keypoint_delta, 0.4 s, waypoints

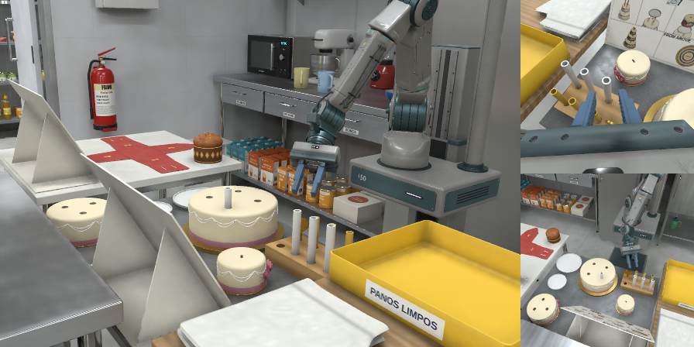R 112 383 1137, -29 61 -74, -93 -1 36, 34. Base. Camera 557, 1 29 96, 100 -2 0

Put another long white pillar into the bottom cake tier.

R482544448498498499498498499
